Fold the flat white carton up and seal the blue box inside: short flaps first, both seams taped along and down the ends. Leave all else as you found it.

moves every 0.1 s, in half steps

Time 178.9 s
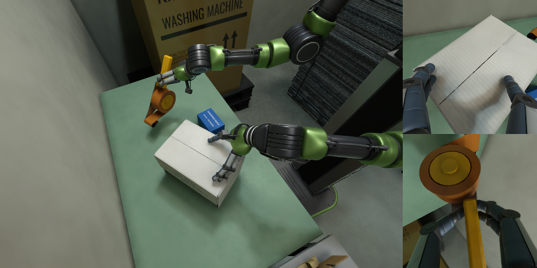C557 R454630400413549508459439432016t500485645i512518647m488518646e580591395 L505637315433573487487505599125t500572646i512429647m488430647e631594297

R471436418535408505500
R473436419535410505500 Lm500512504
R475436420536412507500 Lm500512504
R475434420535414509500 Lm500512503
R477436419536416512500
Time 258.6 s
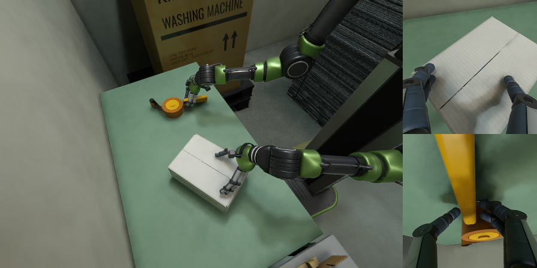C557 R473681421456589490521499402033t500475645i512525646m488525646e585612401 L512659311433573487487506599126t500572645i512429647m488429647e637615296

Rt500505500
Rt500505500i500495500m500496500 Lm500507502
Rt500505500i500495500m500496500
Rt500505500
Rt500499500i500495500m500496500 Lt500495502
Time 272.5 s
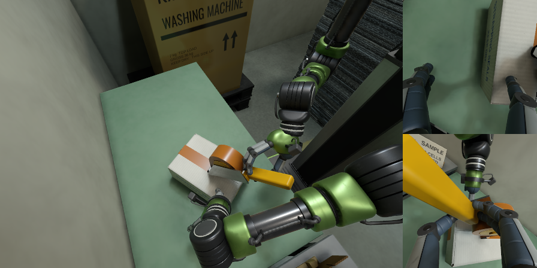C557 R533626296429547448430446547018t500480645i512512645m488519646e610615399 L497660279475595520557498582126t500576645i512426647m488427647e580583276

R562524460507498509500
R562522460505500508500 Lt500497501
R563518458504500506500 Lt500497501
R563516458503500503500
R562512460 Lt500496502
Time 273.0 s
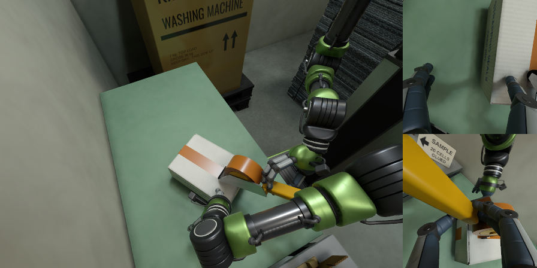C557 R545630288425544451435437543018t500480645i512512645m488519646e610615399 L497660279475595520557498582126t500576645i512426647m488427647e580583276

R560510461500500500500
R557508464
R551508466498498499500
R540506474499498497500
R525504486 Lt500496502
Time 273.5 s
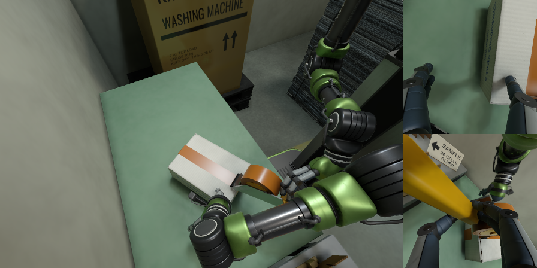C557 R556631280424543452437435542018t500480645i512512645m488519646e609615396 L497660279475595520556497582126t500575645i512426647m488427647e580583276

R513502494500500500500 Lt500495502
R507502498505500508500
R505502498510500519500
R505500498513500527500 L506514502
R505498498516500532500
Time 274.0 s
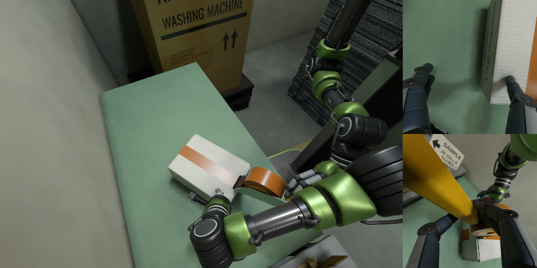C557 R558632279420538454444426537018t500481645i512513645m488518646e609615394 L497660279475595520557497582126t500575645i512426647m488427647e580583276

R505496498519500535500
R510494495519500535500
R517486489518500537500t500526486i500483493
R528488483515500534500
R537498476513500528500t500524488i500479491 Lt500494503
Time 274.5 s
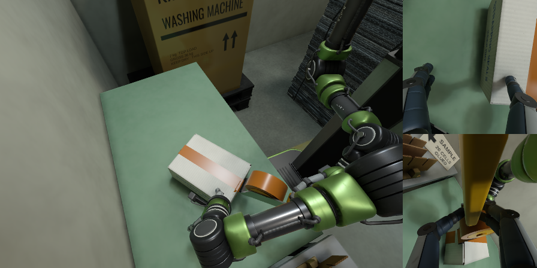C557 R560630277412522458465410527016t500485642i512518648m488517647e609615391 L497660279475595520556497582126t500575645i512426647m488427647e580583276

R537516476507500520500t500522490i500476489m500477490
R529534481
R516546491502500505500
R504548500
R499540504 Lt500493502
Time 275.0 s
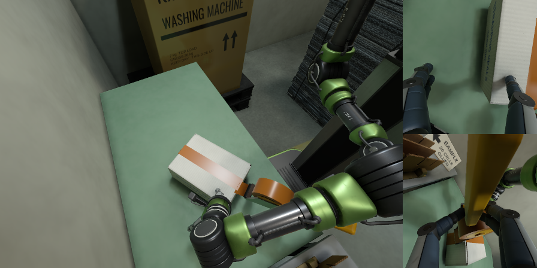C557 R565636274410516459472407524016t500485642i512518648m488517647e610615387 L497660279475595520556497583126t500575646i512426647m488427647e580583276

Ri500475488
hold
hold
hold
R502498501
R502498501503500503500t500521491
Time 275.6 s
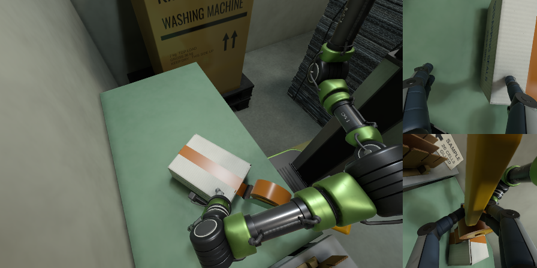C557 R565640274410516459472407524016t500485642i512518648m488517647e610615388 L497660279476595520556497582126t500575645i512426647m488427647e580583276

R499500502499504508500
R499504504494508515500 Lt500493503
R493504508490510520500
R487498512492508521500
R484492513500506522500
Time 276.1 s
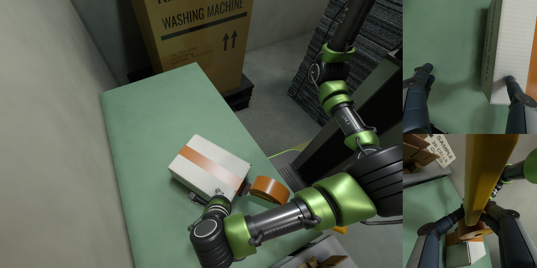C557 R563640275407505463483406529016t500485643i512518647m488516647e610615387 L497660279476595520556497583126t500575645i512426647m488427647e580583276

R489490511510504525500i500474487
R496492505519504529500
R499492502523504530500
R499496502524504528500 Lt500492503
R499496504524504528500
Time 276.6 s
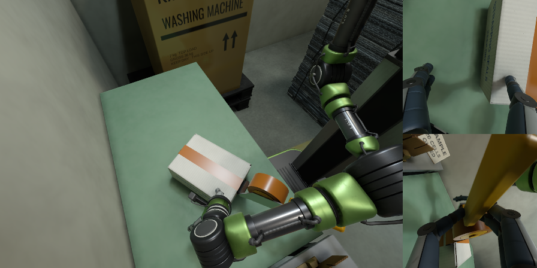C557 R562639276407493465500402518016t500485643i512520648m488516647e611614385 L497660279475595520556497583126t500575645i512426647m488427647e580583276

R497498503519504524500t500520492i500471485
hold
Ri500468484
hold
hold
R496510505505500508500
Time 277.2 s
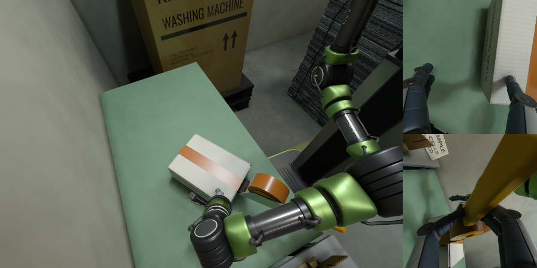C557 R563639276407489466507401513017t500485642i512521648m488516647e611614382 L497660279475595520556497583126t500575645i512426647m488427647e580583276

R496522505505500510500
R495530507505500510500t500519493i500467483
R493532506
R493532506
R493532506503500508500
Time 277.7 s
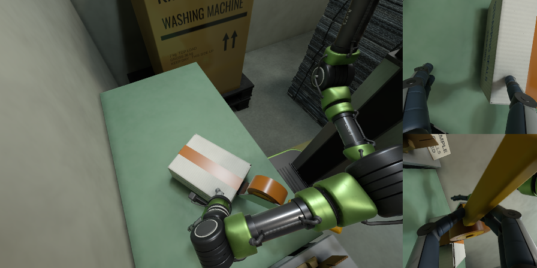C557 R563644276407486465510401513017t500484642i512522648m488516647e611614381 L497660279475595520556497583126t500575645i512426647m488427647e580583276

R493532506
R495530507
R495522507
Rt500518494i500468483m500479490
hold
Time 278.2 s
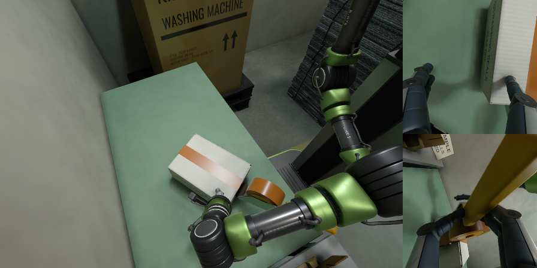C557 R563649276408485465511401513017t500484643i512522648m488515647e611613380 L497660279475595520556497583126t500575645i512426647m488427647e580582276

Ri500467482
R493500506 Lt500491503
hold
R490492509502502501500
R482482513496502494500t500518494i500466481
R476470519490500486500
R473466522486500480500
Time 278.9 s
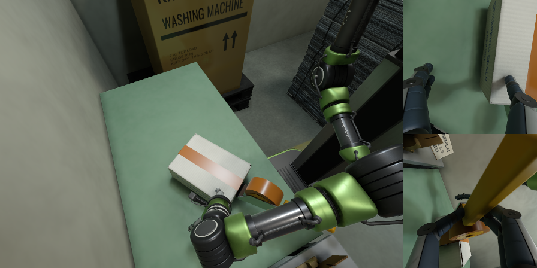C557 R561647277407489466505402517018t500484643i512521648m488515647e611614382 L497660279475595520556497583126t500574645i512426647m488427647e580582276

R470462523483500477500
R467462524483500477500
R465460525483500477500
R464460527481500476500 Lt500492504
R461462528481500476500
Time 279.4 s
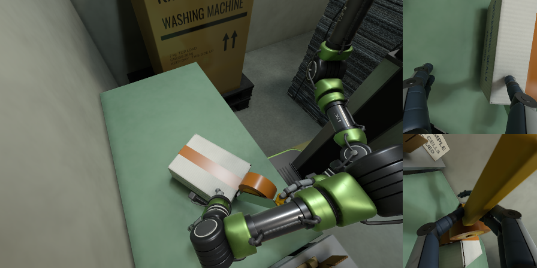C557 R555640281406504466485406530018t500483643i512520648m488514647e610615392 L497660279476595520556497582126t500574645i512426647m488427647e580582276

R461462530481500476500
R461464530483500478500 Lt500492503
R463466529483500478500
R464472527484500481500
R465476525487502482500
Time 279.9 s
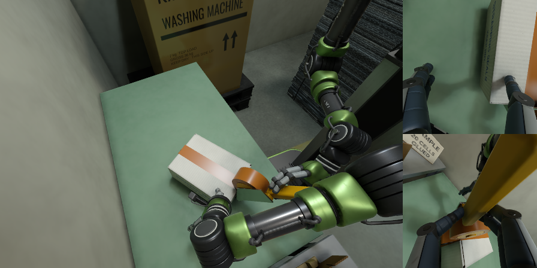C557 R548634286409518464467416543018t500483644i512520648m488514647e610615399 L497660279476595520556497582126t500574646i512426647m488427647e580582276

R470482523492502488500
R479492516496502494500 Lt500492502
Rt500519494i500467481m500482491
R491502507
hold
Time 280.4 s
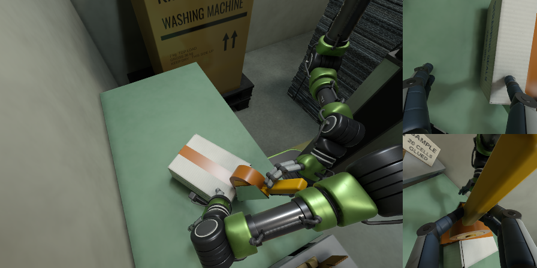C557 R545631288410522463461422548018t500482644i512520648m488514647e610615400 L498660279475595520556497583126t500574645i512426647m488427647e580582276

Lt500493503
R496504505505500504500 Lt500492503i500501500
R506504500502498501500 L504512501
R521502495500498496500 L504506501
R537500497493496489500 L504492501
R549492506489496483500t500522492 L504474501
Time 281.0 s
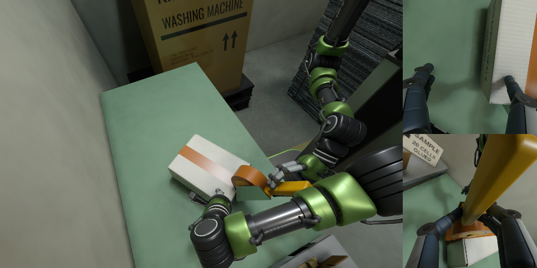C557 R547632288411525461457424549018t500480645i512517646m488512646e610615401 L498660279476595520556497583126t500573646i512427647m488427647e581583276

R559484525484494479500i500471483m500485493 L504452500
R562474545484498475500t500525490i500473485m500487494 L509438499t500498501
R549462562483510466500t500527489m500489496 L519444496501494509500t500505498
R528452568480526456500 L524458492504488512500t500507498
R504446574482540452500 L531472491507484515500t500506498
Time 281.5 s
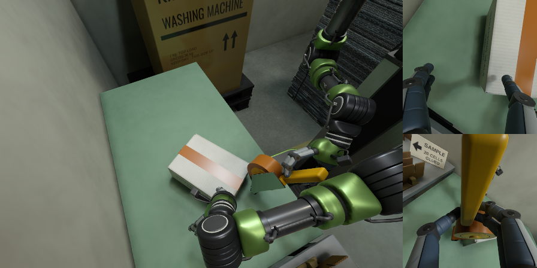C557 R558627297417540460444442559017t500479646i512515644m488511645e613615411 L499650278471594518554501584126t500571647i512427647m488427647e589591278

R484442575484550451500 L537476488508484518500
R467442582487556456500 L543478488508484518500
R455442585487558461500 L547478488508484518500
R442446591487562467500 L553478490507484515500
R432448594486564469500 L554478493507484515500
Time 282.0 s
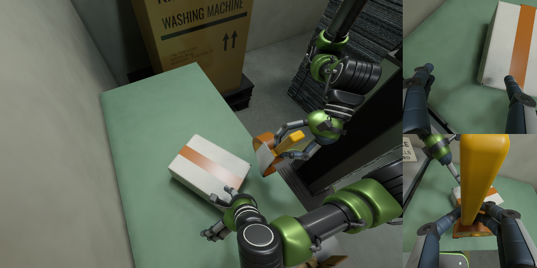C557 R552617312423561482454466582017t500479646i512515644m488511645e614615409 L506646276459589518545502589126t500574646i512427647m488427647e604602279

R421454594484564475500 L558480494507486515500
R413458595483564478500 L559480492505486515500
R405466597479564481500 L560480493505486515500
R399472596476564484500 L562478494505486515500
R395480595473562487500 L563478496506486513500
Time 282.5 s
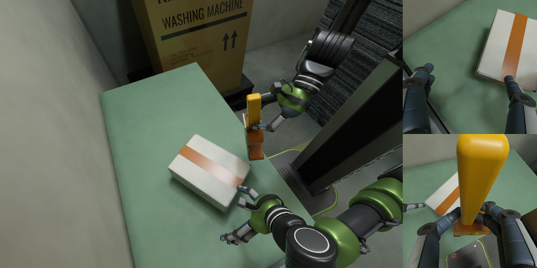C557 R535609332433574506491484598017t500479646i512515644m488511645e612615402 L518642274448583517535503594126t500574646i512427647m488427647e621610283

R392488594471560491500 L563478496506486513500
R390496593469556492500t500526488i500475486 L563480496506486513500
R389504590468554494500 L562480496504488512500
R391512589465552495500 L562480496504488512500
R392516587465550495500 L559480497504488512500
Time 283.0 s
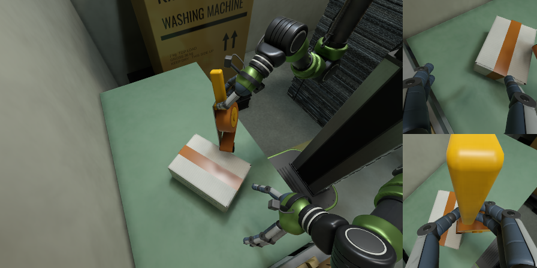C557 R510609353445582515535507593016t500480646i512514643m488512646e607615397 L532637272438577514524502597126t500574646i512427647m488427647e636614288

R395520584467546498500i500476488m500487494 L558480499505488510500
R399522581467542498500 L555482497505488510500
R405522575468536499500 L552482498503488510500
R417520567471530498500 L546484498503490510500
R444514547481520499500 L532488499
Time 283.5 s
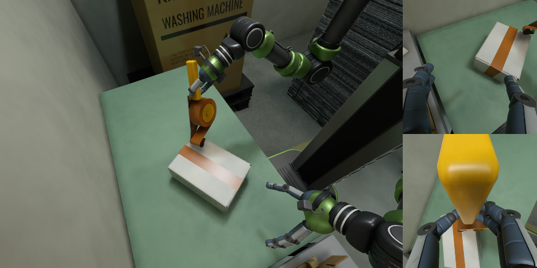C557 R489614369451586510560526575016t500480646i512514643m488512646e599615396 L543633272431572510515501599126t500574646i512427647m488427647e648615295

R471506525
hold
hold
R502496501498502499500t500526488i500477489m500485493
hold
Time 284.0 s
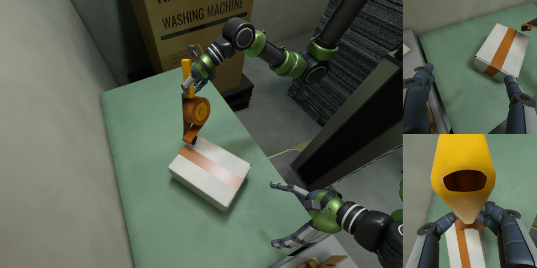C557 R485615372451587508564529571016t500480646i512514643m488513646e597615396 L545632272430571510514500599126t500574646i512427647m488427647e650615296

hold
hold
B500498501
B500492503
B499482507
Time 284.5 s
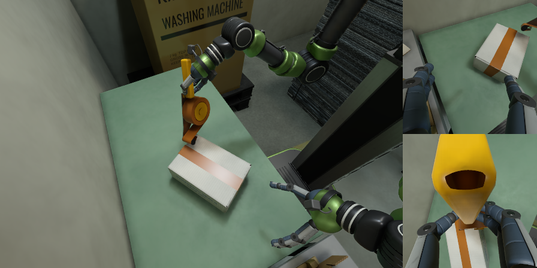C557 R485615372451587508564529571016t500480646i512514643m488513646e597615397 L545632272430571510514500599126t500574646i512427647m488427647e650615297

R502496505498500499500i500478490 B499472511
B499463515
R500498511 B498456518
B498449520
B498443522
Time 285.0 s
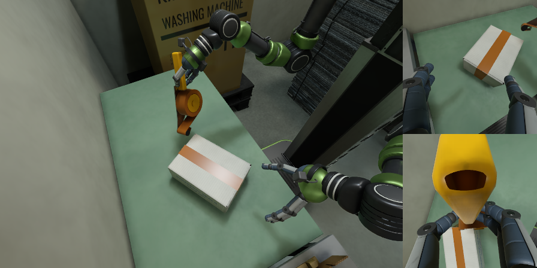C557 R476615384451587505559529575016t500480646i512514643m488513646e587615413 L542632288429571505507500600126t500574646i512427647m488427647e646615317

B499439525
B499436526
B499434526
B498433527
B498434527
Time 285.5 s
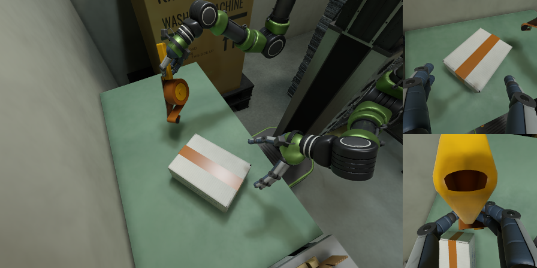C557 R461615400451587500551529581016t500480646i512514643m488513646e569614440 L536632311429571498497500600126t500574646i512427647m488427647e637615349

Rt500527487i500479491 B498437525
B499441523
B499446522
B499452520
B498459517
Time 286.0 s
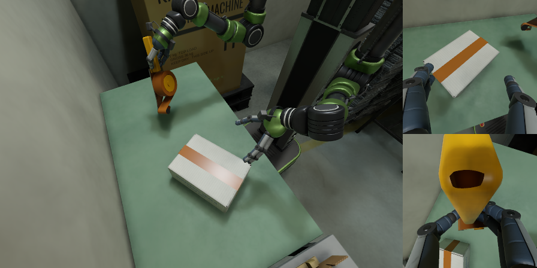C557 R447615412451587496545529585016t500481645i512514644m488513646e551614461 L530632330430571492489501599126t500574646i512427647m488427647e627615377

B498467513
B499476509
B500486506
hold
hold
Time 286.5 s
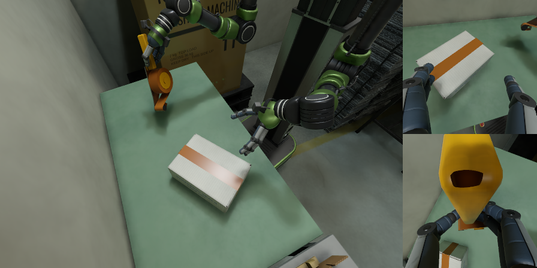C557 R443615416451587494542529586016t500481645i512514644m488513646e544614469 L528632335430571490487501599126t500574646i512427647m488427647e622615387

hold
hold
hold
hold
hold
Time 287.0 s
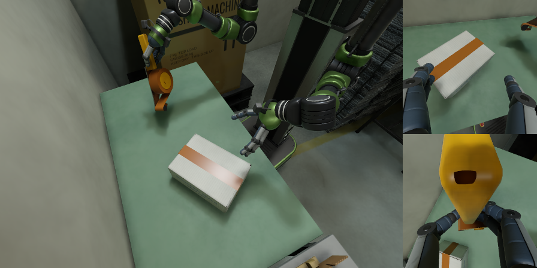C557 R444615416451587495542529586016t500481645i512514644m488513646e544615469 L528632335430571490487500599126t500574646i512427647m488427647e623615387

hold
hold
hold
Ri500479492m500484493
hold
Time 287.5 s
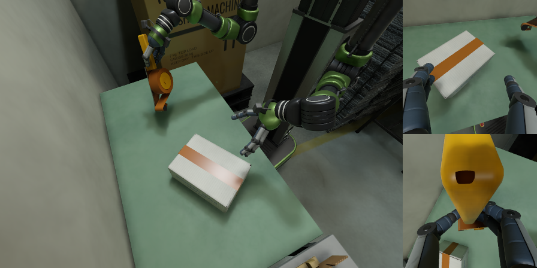C557 R444615415451587495542529586016t500481645i512514644m488513646e544615469 L528632335430571490487500599126t500574646i512427647m488427647e623615387

hold
hold
hold
R506512502498500496500
R509532502496500495500
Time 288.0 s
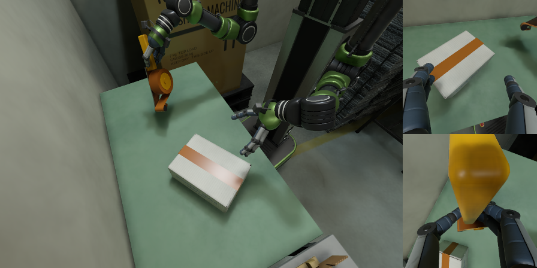C557 R444615415452587494543529586016t500481645i512515645m488514646e545615469 L528632335430571490487500599126t500574646i512427647m488427647e623615387

R513558502494502491500
R516576505494502488500
R515590506493504482500
R512598507491504478500
R506596509488504476500
